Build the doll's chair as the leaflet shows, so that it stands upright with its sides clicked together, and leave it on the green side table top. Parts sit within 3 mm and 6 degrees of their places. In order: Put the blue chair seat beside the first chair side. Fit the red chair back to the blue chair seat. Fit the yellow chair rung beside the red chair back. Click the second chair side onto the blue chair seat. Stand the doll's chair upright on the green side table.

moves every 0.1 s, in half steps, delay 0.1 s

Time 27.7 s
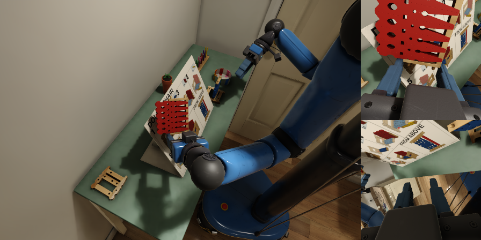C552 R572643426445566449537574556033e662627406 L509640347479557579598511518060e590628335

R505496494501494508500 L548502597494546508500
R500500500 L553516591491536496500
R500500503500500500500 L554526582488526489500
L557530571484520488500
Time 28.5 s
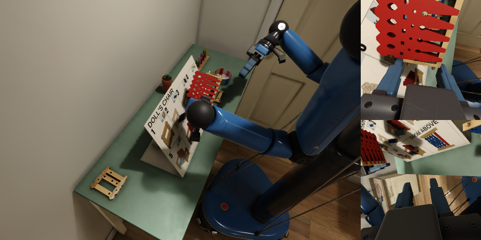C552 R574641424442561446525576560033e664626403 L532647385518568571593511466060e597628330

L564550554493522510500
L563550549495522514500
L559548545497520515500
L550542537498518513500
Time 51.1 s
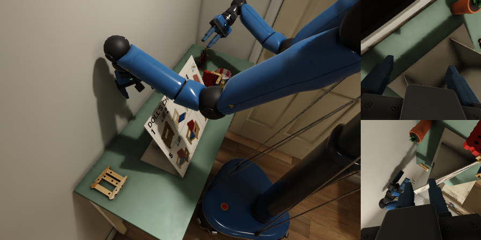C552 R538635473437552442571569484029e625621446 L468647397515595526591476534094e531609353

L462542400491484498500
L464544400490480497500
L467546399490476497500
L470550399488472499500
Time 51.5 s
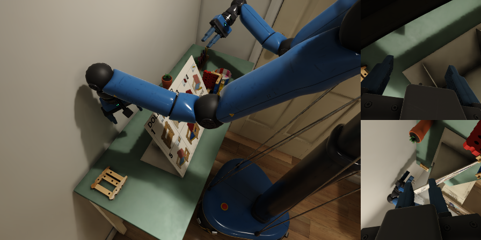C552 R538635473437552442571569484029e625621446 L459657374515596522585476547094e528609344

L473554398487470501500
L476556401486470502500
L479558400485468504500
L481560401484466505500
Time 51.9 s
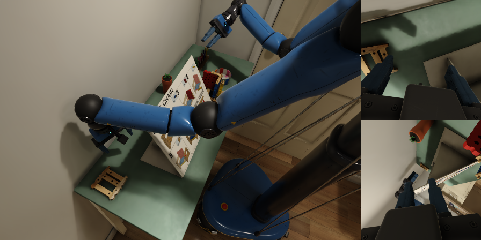C552 R538635473437552442571569484029e625621446 L453669351512598516572480567094e526608336

L486562408482468507500
L488560415481470509500
L492550430483476510500
L495536449488482509500
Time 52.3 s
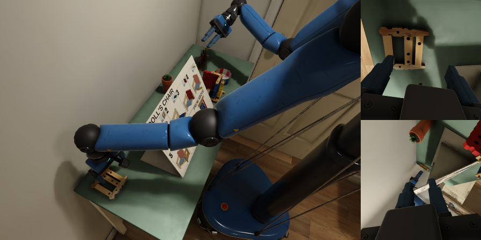C552 R538635473437552442571569484029e625621446 L449683330505600505553493584094e525607330

L498520472494490505500
L500506490
hold
hold
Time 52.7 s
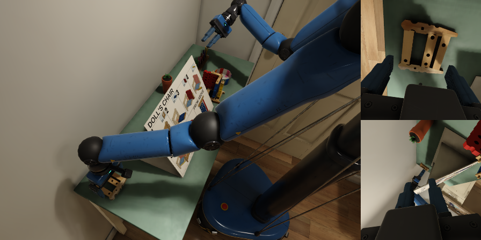C552 R538635473437552442571569484029e625621446 L449688323500600500546500589094e525608328

hold
hold
L502514501
L502530501
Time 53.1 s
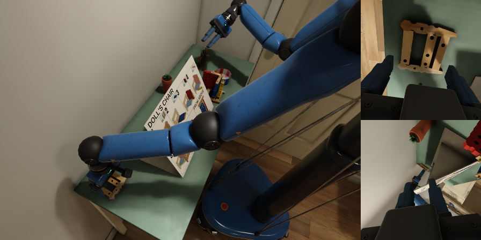C552 R538635473437552442571569484029e625621446 L449688323500600500546500589094e525608328

L502532501
L502528501
L500526500500500503500
L500524500
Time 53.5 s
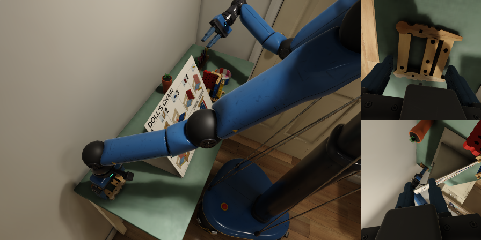C552 R538635473437552442571569484029e625621446 L449695323500600500546500589094e523605328

hold
L500502500
hold
hold
L500498500500500500460
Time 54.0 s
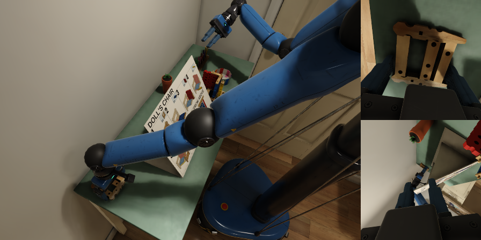C552 R538635473437552442571569484029e625621446 L449698323499600500546500589094e521604328

L500500500500500500460
L500500500500500500460
hold
L500498500500500500460
L500498500500500500490
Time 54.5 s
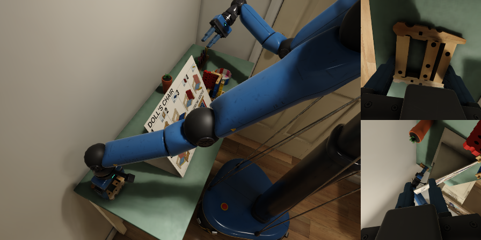C552 R538635473437552442571569484029e625621446 L449698323499600500546500589083e521604328

R502498497497500500540 L500496500500500500490
R511498478487502498540 L501486498500500500490
R520496455472504494540 L502474501
R531494434456506492540 L502460507504498498500
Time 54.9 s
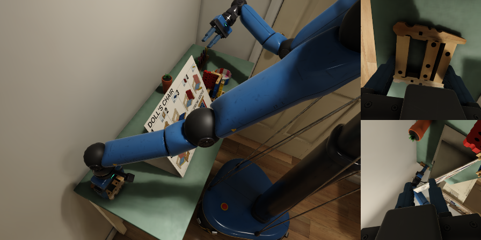C552 R539635471437550440571567480035e626621445 L449697323499600500546500589083e522605328

R541492421444508489540 L506448519510498497500
R545490414440506483530 L510430547522500494500
R548490411437504481500 L516416573535500493500
R547492413435502480500 L519408586539504494500
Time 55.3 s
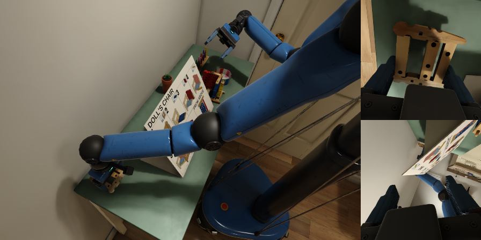C552 R547634454437529428575547453093e634626435 L450685329502600509545491589083e527609329

R547492415438500477500 L521406590542508494500
R547492423442498477500 L523406591544510498500
R542492432448496479500 L524404589543514502500
R533494448460496483500 L528404587542516506500
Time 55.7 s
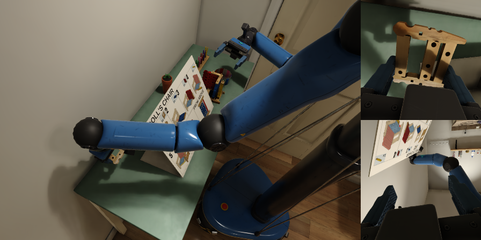C552 R557632435439504421579507439094e646629421 L454664348506592538549464580083e531612330

R523496465472496487500 L535406588541520508500
R513498482485496494500 L541410587541524512500
L548412587541528515500
R499500502500500500500 L556416586540532517500
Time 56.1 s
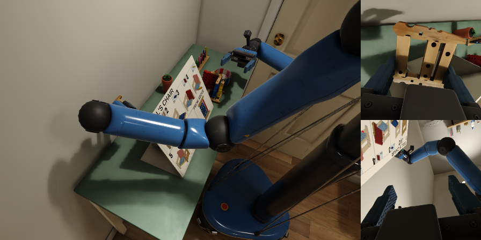C552 R563631427441491420581485443094e651629415 L462644367507577563563447557083e536615331

R499498502 L566422583539536518500
L576428578538542523500
L584434574537546527500
L594442571539546528500
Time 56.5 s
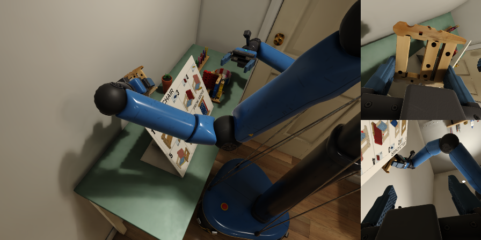C552 R563631427441491420581485443094e651629415 L476626385517559579582447522083e541619334

L602452567539546528500
L608464562539546528500
L612476557538544526500
L615492552537540520500
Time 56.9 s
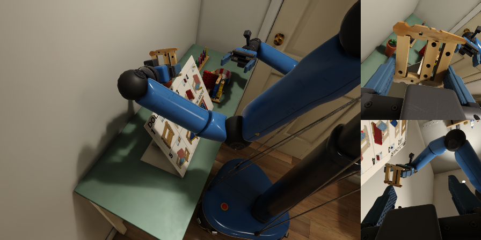C552 R563631427441491420581485443094e651629415 L499616400535541584592467478083e551622338

L616506548537536514500
L614522544531530508500
L610536539526522502500
L607548534521514495500
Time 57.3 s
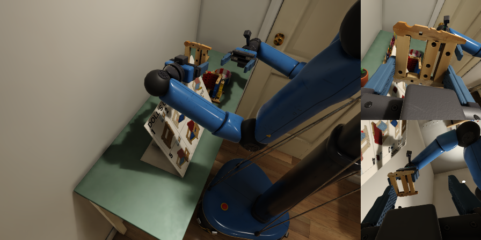C552 R563631427441491420581485443094e651629415 L524617411554525581584488447083e565627338

L602556530515508489500
L594562524509502487500
L586562518504498488500
L568554512500496490500
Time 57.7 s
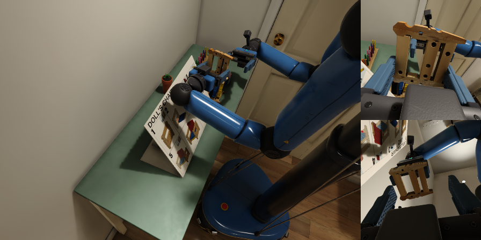C552 R563631427441491420581485443094e651629415 L547628417561512579579490440083e581629333

L545542506498496493500
L522524504498496496500
L506508502
hold
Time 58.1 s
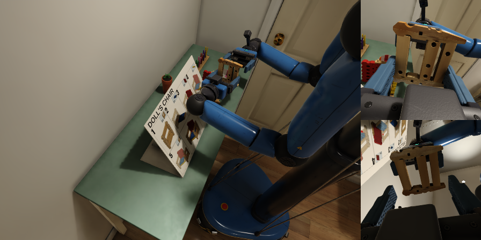C552 R563631427441491420581485443094e651629415 L558637419559509580580485442083e590628328

hold
R489498487
R477496473
R475496469
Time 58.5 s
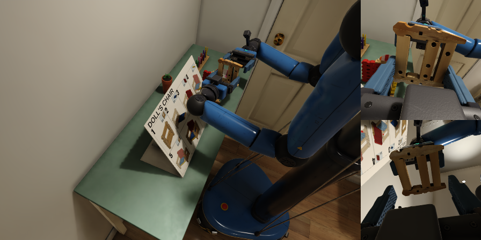C552 R562631426441491420580485442094e651629415 L558637419559509580581485443083e590628328

R477496471
R480496473
R483496475500500500460
R491498486500500500460
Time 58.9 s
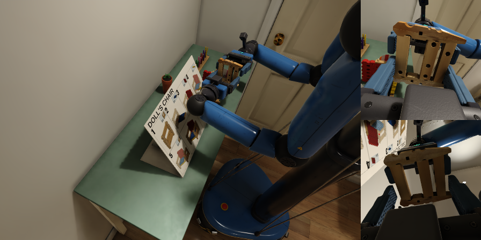C552 R556630419441491420581485443094e652629415 L558637419559509580581485443083e590628328

R498500496500500500460
R500500500
R500500500500502500460
R500498500500500500490
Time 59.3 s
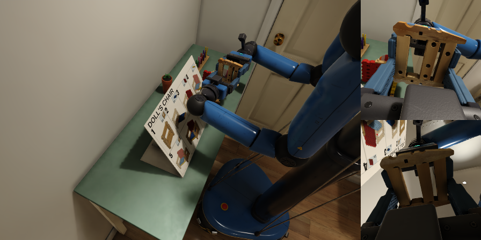C552 R555630417441491420581485443084e652629415 L558637419559509580580485443083e590628328

R500498500500500500490 L500500500500500500511
R500500500500500500490
hold
hold
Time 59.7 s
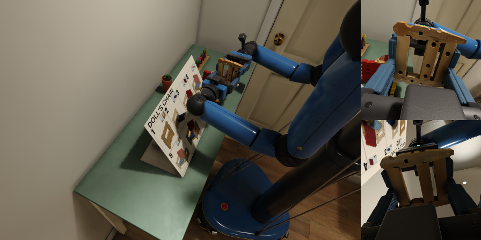C552 R555630417441491420580485442083e652629415 L558637419559509580580485442083e590628328

hold
hold
L498498496
L486496482
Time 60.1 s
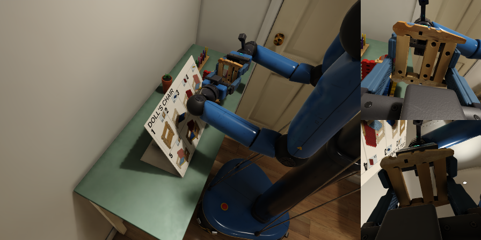C552 R555630417441491420581485442083e652629415 L558637419559509580580485442094e590628328

R500500500501500498500 L474498464
R496508502514496495500 L468504452498500503500
R492516507529490491500 L468514449494500508500
R488526513543484485500 L480532460489502515500
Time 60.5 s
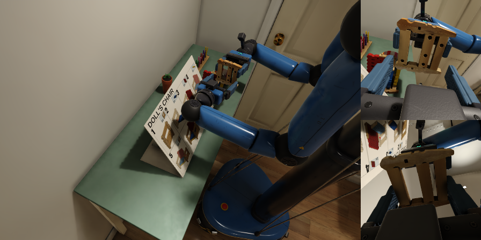C552 R555631418443499418581488443083e651629416 L552638410559511580581485443094e590628329

R487536521554484477500 L492544477485504517500
R489540529560484472500 L498530489490504510500
R491542536562488469500
R496540542561494471500
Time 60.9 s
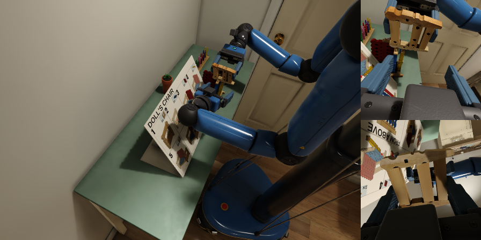C552 R552639423457543421587495450083e642628423 L550645406559522578581488442094e589628330

R500538547558500471500
R502536551558506471500
R504534555556510474500
R507536558557506477500 L500500500
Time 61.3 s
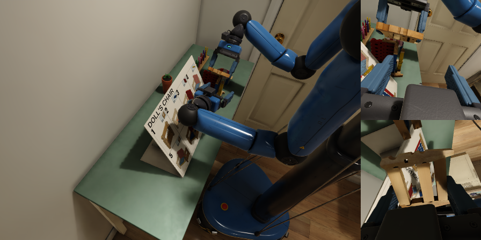C552 R552648434470581450585498447083e635627426 L550645406559522578581488442094e589628330

R510540554555498476500
R512546548551490475500
R512548541546486474500
R512542528535484476500
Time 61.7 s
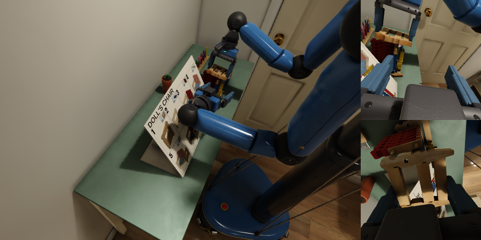C552 R554657445488598485587503451083e631627425 L550645406559522578581488442094e589628330

R508534516523486482500
R505520506513492489500
R503506502
hold
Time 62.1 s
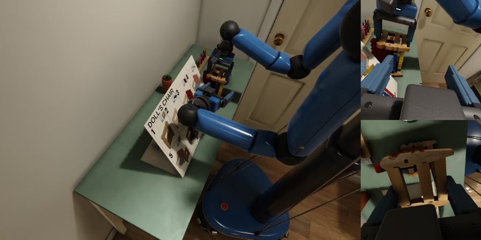C552 R555664449500600500591500459083e629626424 L550645406559522578581488442094e589628330

R500498500
hold
hold
R500502497
R500506497
